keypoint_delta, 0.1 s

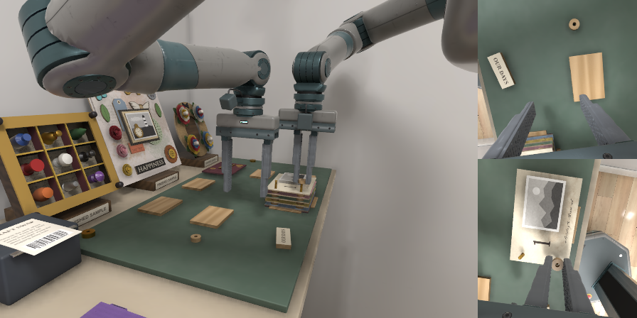R 161 199 694, 0 100 0, 94 0 -35, 18. L 20 210 635, 0 100 0, -94 0 35, 75. Base. Camera 295, 1 22 98, 100 -3 0

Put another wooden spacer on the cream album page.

R500510500504500498495500502 B500500500
